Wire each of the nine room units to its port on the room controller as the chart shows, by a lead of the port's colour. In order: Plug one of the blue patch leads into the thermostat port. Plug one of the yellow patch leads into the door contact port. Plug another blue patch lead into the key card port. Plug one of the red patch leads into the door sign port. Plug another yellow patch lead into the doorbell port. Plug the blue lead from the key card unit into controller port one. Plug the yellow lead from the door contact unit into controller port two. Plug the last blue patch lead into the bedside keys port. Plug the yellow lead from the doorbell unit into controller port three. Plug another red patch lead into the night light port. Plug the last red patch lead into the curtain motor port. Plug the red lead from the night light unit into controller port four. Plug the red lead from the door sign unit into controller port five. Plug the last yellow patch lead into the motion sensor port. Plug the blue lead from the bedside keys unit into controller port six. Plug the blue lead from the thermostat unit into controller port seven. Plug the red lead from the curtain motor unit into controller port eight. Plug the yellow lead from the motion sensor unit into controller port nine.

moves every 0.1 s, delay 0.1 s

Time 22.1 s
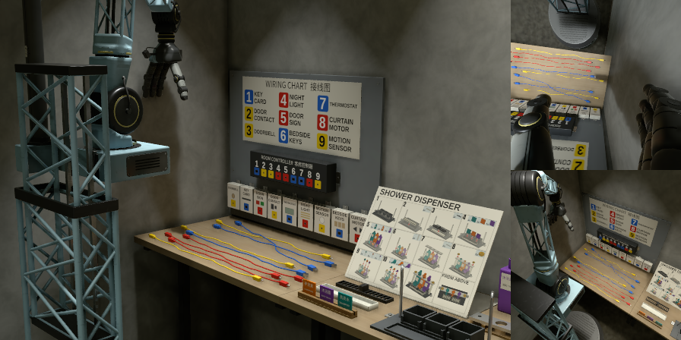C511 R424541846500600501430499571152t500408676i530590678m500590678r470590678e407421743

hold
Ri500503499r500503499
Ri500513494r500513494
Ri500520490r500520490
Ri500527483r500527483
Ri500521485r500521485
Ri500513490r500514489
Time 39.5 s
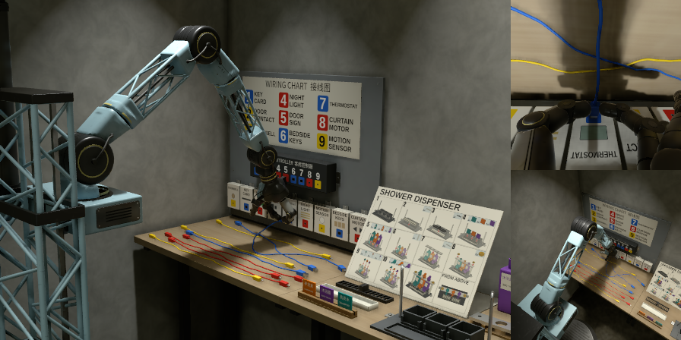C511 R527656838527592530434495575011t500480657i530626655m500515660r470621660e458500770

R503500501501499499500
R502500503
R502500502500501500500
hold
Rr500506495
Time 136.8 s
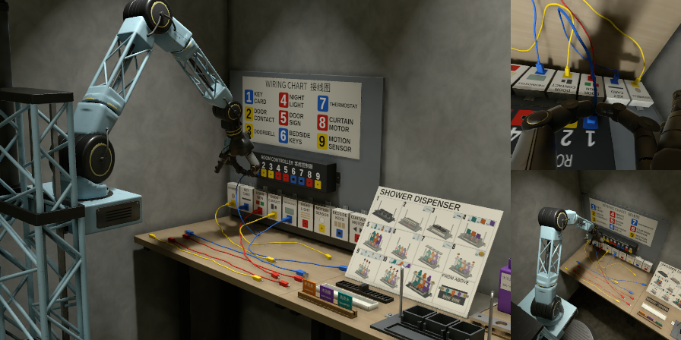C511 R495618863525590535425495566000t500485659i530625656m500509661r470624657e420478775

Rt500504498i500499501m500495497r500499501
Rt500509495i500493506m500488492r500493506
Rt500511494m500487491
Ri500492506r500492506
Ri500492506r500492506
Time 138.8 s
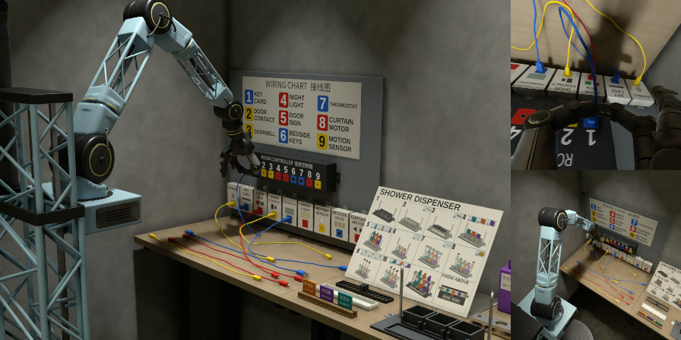C511 R496618864525590535425495566000t500488657i530606670m500506659r470606671e420479776

Ri500508495r500509494
Ri500506496r500507496
hold
R504501503t500501500i500503498m500496499r500502498
R501501501t500496500i500505496m500504500r500504497
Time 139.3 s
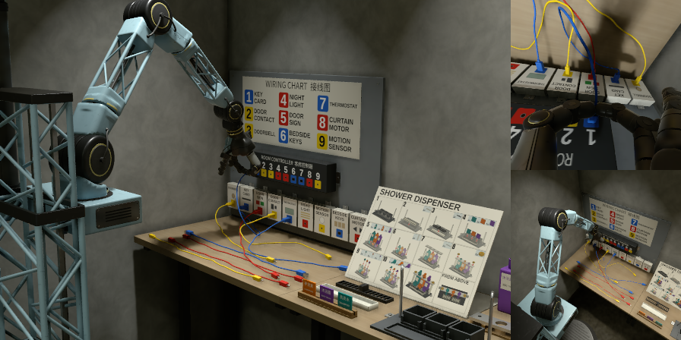C511 R496618864525590535425495566000t500488657i530615665m500508659r470616664e420479776

R499502500t500490501i500508494m500512501r500509493
R499501499t500489501i500508493m500513501r500510491
R498499499t500491501m500511501r500506495
R498497498m500505500r500503497
R498498498t500498500r500501499
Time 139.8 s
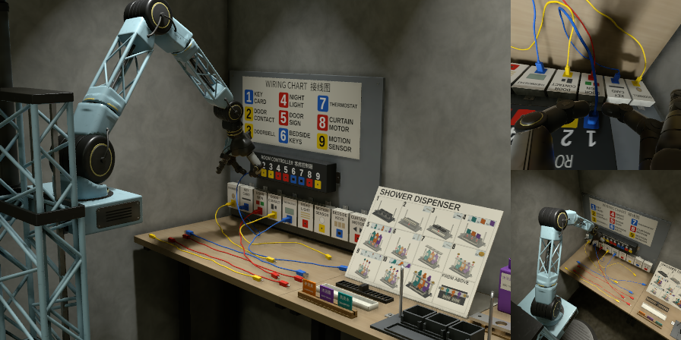C511 R496618864525590535425495566021t500477658i530624657m500521660r470624657e419479775

hold
hold
hold
R494494495
R490486489501499500500
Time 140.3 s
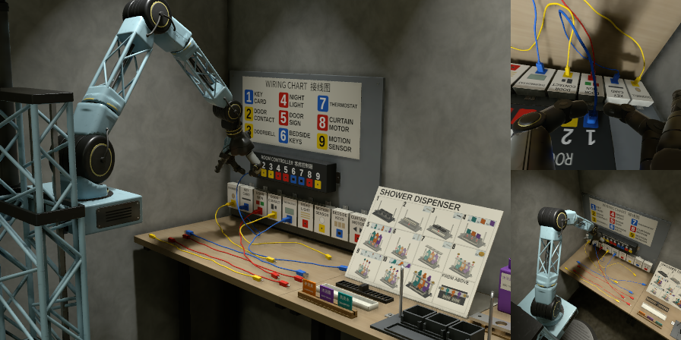C511 R494617863525590535425495566023t500475658i530625657m500522660r470625657e418478774

R492476481505499496500
R499471475509499493500e495475460
R503479479509499494500e504482463
R507490486506499497500
R509498491504499498500
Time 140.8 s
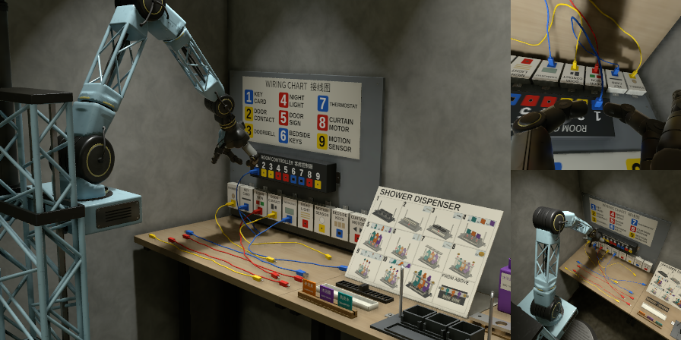C511 R494606853532583546423494564023t500475658i530625656m500522660r470625657e419468758

R509497491504499498500
R508496489504499498500
R508497489504499498500
R508498490504500498500
R508497490504500498500
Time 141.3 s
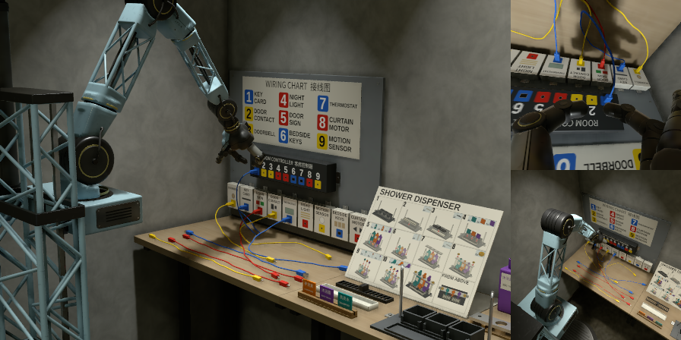C511 R498605848535578551423493563023t500475658i530625656m500522660r470625657e428467747

R511500487503499499500
R515506483
R517509481501499500500
R516510481501498500500
R516509480
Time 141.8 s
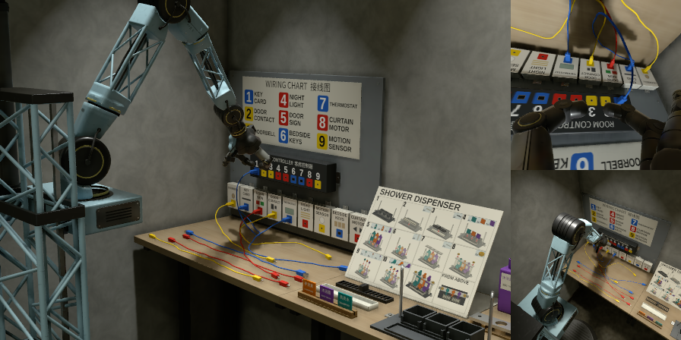C511 R507608838535577554421492561023t500475658i530625656m500522660r470625657e440470735

R520513475501499501500e528510475
R525517471501499502500e532514471
R529522466500498503500
R533526461499498504500
R534528459498499504500
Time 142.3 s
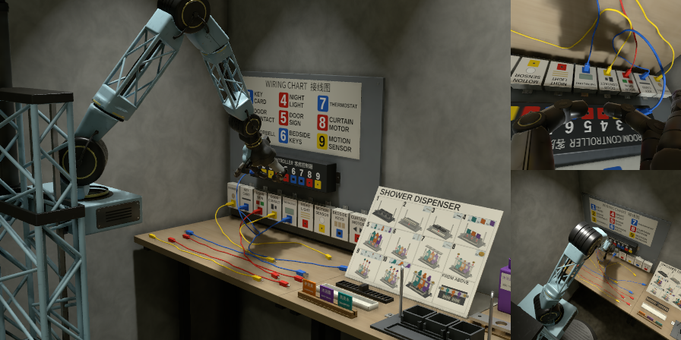C511 R519617823531578555420490559023t500475658i530625656m500522660r470625657e457478719

R536531457498499504500
R537533456497498504500
R538535453497498505500
R538535454497498505500
R538535454496499505500
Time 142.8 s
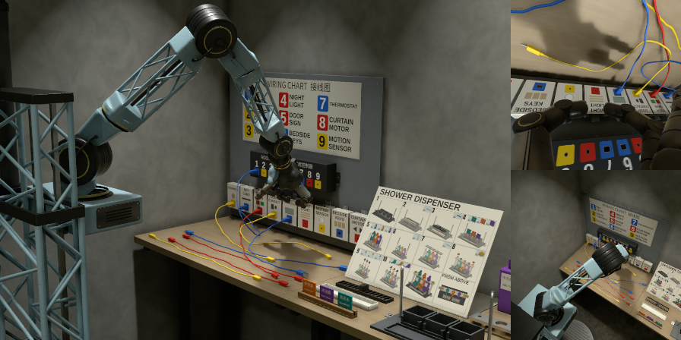C511 R539635799522583551419486558023t500475658i530625656m500522660r470625657e476495698

R538535455496499505500e524534474
R538534455496499505500
R538534455496499504500
R535533458496499504500
R529532464497499504500
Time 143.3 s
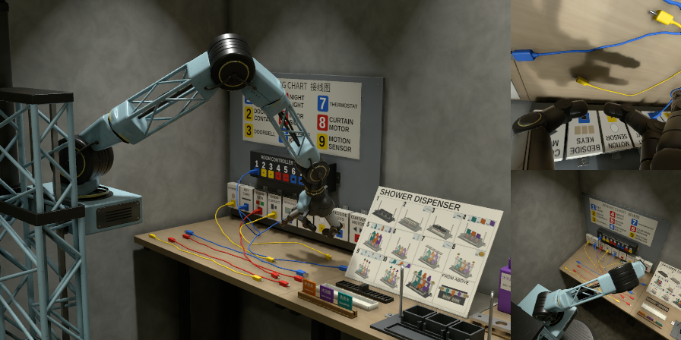C511 R559654775513588545419483557023t500475658i530625656m500522660r470625657e487515685

R520528476498500502500
R509523489
R502513498
hold
R500500500
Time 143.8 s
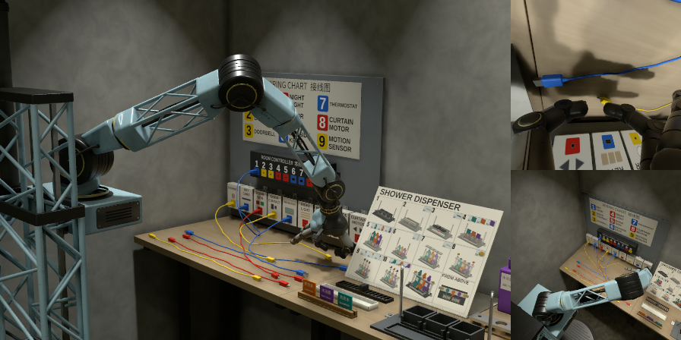C511 R565663768512589544420482557023t500475658i530625656m500522660r470625657e492524682

hold
hold
hold
R495495503500497500500
R489490506500493500500
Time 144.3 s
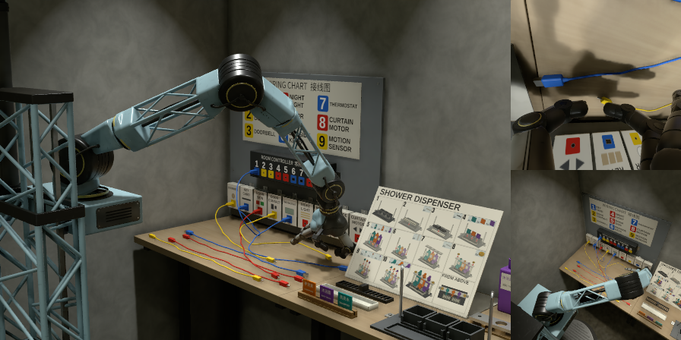C511 R564663769511589544419483556023t500475658i530625656m500522660r470625657e491523682

R481484510500488500500
R476482511500484501500
R481487504500481501500
R491497493500479501500
R503509482500480501500
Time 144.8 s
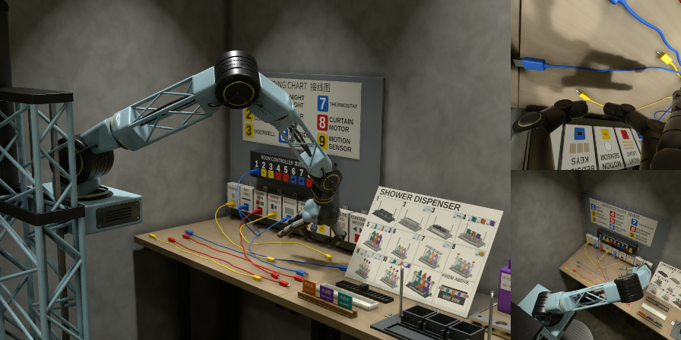C511 R554656771498589545406483529023t500475658i530625656m500522660r470625657e490524676

R512516477500483501500
R513515480501487500500
R509511486500492500500
R504505493500496500500
hold
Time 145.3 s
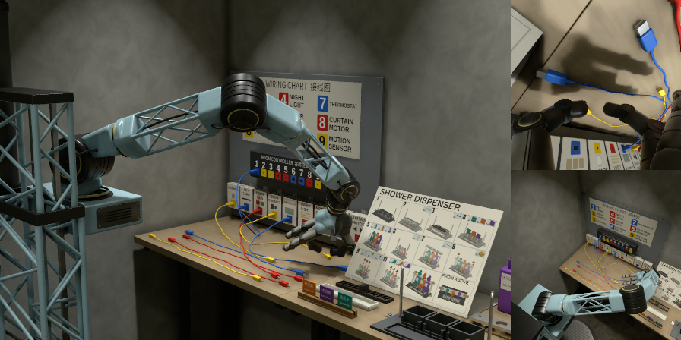C511 R559663762488589543402482508023t500475658i530625656m500522660r470625657e494536670

R500501500
hold
hold
hold
R500507499
R501515499
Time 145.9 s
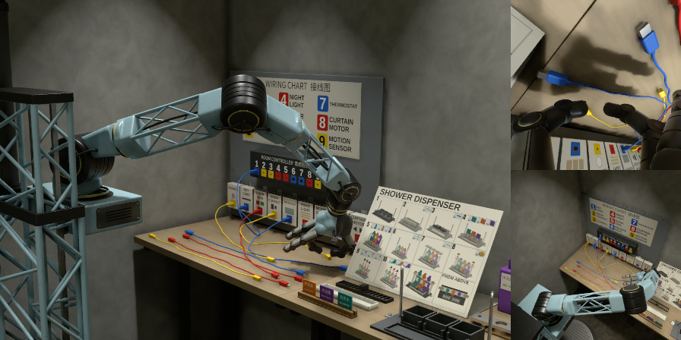C511 R559663762488589543402483509023t500475658i530625656m500522660r470625657e494537670

R501518499
R500515499
R496512497
R493509493
R487504488
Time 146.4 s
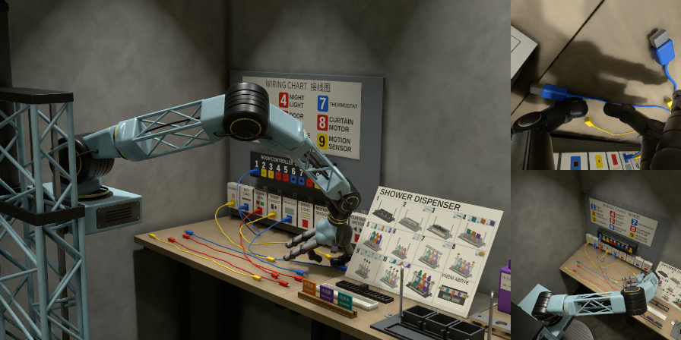C511 R558671761488589543402482509023t500475658i530625656m500522660r470625657e495541669

R481501484
R479501483
R479501483e491488487
R479500483
R480498483
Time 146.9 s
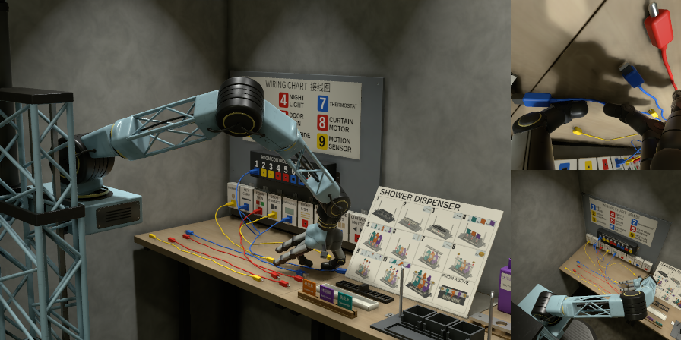C511 R549672753489589543402483509023t500476657i530625656m500522660r470625657e490535662

R486490488
R493480494
R498477499
R500480500
R501489501
